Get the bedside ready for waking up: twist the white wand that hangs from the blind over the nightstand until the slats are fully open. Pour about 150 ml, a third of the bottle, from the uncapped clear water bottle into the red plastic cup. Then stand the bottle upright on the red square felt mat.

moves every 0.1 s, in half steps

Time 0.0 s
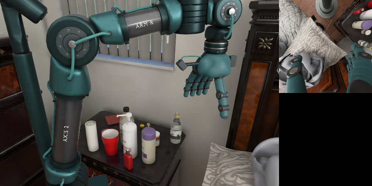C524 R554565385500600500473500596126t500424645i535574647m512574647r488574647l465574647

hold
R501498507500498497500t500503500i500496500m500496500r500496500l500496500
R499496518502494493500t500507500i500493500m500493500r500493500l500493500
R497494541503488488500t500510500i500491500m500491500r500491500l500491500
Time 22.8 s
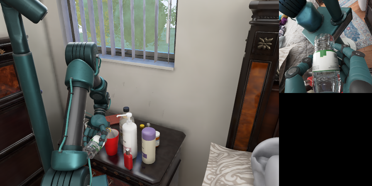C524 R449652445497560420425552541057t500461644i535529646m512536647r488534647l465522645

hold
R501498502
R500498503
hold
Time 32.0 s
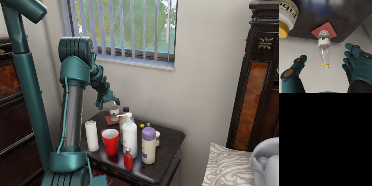C524 R451642538506580560401495516103t500438644i535559647m512559647r488559647l465559647

R497442477
R498462488
R500482497
hold
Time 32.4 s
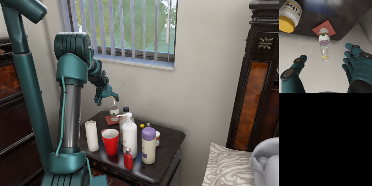C524 R451635535506580560401495516103t500438644i535559647m512560646r488559647l465559647

hold
hold
hold
hold
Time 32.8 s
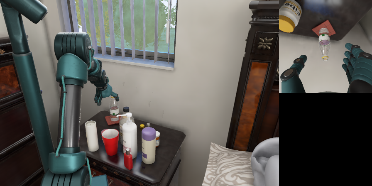C524 R451635536506580560401495516103t500438644i535559647m512560646r488559647l465559647

hold
hold
hold
hold
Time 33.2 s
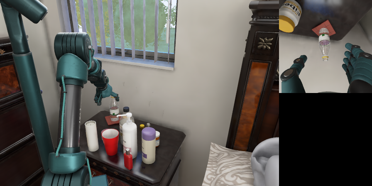C524 R451635536506580560401495516103t500438644i535559647m512560646r488559647l465559647

hold
hold
hold
hold
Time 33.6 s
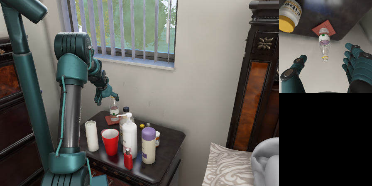C524 R451635536506580560401495516103t500438644i535559647m512560646r488559647l465559647

hold
hold
hold
hold
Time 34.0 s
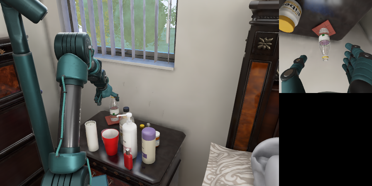C524 R451635536506580560401495516103t500438644i535559647m512560646r488559647l465559647

done
